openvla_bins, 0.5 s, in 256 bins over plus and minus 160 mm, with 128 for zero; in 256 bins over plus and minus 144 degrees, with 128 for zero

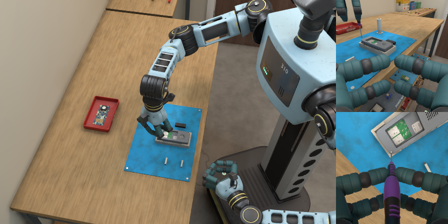R -47 65 1285, -1 64 77, 72 54 -44, 3, tips 18 -10 107, 19 9 107, -19 5 109, -19 -4 109. L 147 169 1213, -42 -64 65, 91 -33 26, 3, tips 19 10 109, 19 -10 109, -19 -10 109, -19 10 109. Base. Camera 1135, 0 -62 -79

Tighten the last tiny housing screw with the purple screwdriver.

143 127 127 128 95 86 0 128 128 128 128 128 128 128 128 128 128 128 128 128 128 128 128 128 128 7 128 128 128 128 128 128 128 128 128 128 128 128 128 128 128
